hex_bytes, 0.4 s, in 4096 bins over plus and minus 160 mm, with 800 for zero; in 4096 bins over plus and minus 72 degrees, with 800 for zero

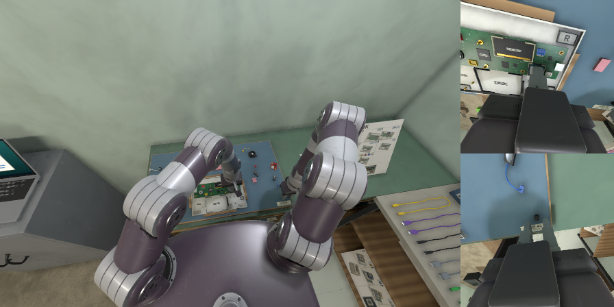R 270 800 321, 0 100 0, 99 0 16, 24. L 5 812 365, 0 100 0, 99 0 15, 0. Base. Camera 853, 0 81 58, 100 0 0

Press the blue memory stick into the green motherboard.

800800800800800800BF77FD7EF797800800800FFF800800800
